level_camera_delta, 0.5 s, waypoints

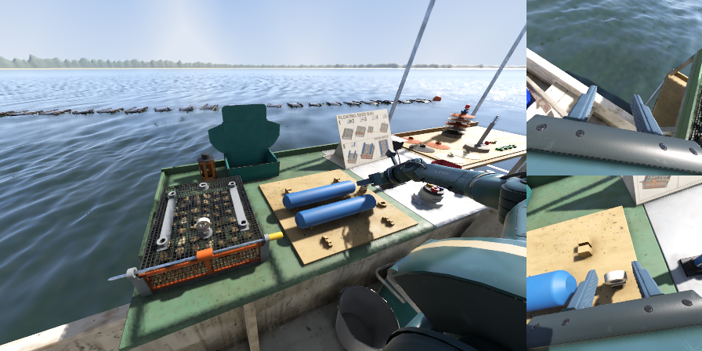R 446 424 637, -25 68 69, 94 1 33, 56. L -581 289 154, -49 67 56, 75 0 66, 56. Base. Head -27 32. Camera 486, 0 52 85, 100 0 0

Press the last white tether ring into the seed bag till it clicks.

R500517500500501500500 L500500500 B500500500 E500500
